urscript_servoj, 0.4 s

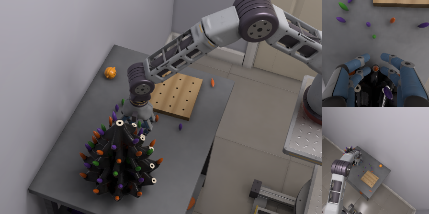R joints -29 47 85 -2 46 -157, 867 314 89, 5 0 -100, -99 -13 -5, 23, tips 18 -19 146, 18 20 146, -18 20 146, -18 -20 146. Torso joints 385. Camera 486 1271 1545, 18 -58 -79, -93 -35 4
servoj([-0.5076, 0.8274, 1.4781, -0.0307, 0.7949, -2.7419])
rq_move(208)
set_thumb([0.018, -0.019, 0.146])
set_index([0.018, 0.020, 0.146])
set_middle([-0.018, 0.020, 0.146])
set_ring([-0.018, -0.020, 0.146])
set_torso([0.385])

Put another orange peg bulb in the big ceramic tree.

servoj([-0.4895, 0.7657, 1.5153, -0.0838, 0.8282, -2.7692])
rq_move(207)
set_thumb([0.018, -0.020, 0.146])
set_index([0.018, 0.020, 0.147])
